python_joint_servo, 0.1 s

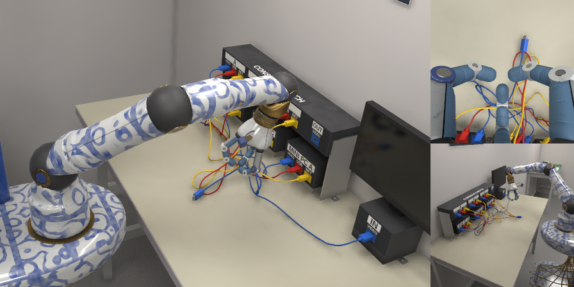R joints 49 50 64 77 -32 96 -77, 503 -88 130, -32 14 -94, 0 99 15, 19, tips 0 -18 132, 15 8 132, -15 9 133. Torso joints 496. Base. Camera -123 -1023 909, 43 73 -53, 88 -47 7
arm.servo_j([0.848, 0.879, 1.124, 1.342, -0.563, 1.668, -1.351])
arm.gripper.move(0.019)
arm.move_thumb(0.000, -0.018, 0.132)
arm.move_index(0.015, 0.008, 0.132)
arm.move_middle(-0.015, 0.009, 0.133)
torso.move(0.496)
base.move(0.000, 0.000, 0.000)

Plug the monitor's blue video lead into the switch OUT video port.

arm.servo_j([0.823, 0.849, 1.218, 1.471, -0.636, 1.670, -1.557])
arm.move_index(0.015, 0.009, 0.132)
arm.move_middle(-0.015, 0.008, 0.133)
torso.move(0.497)
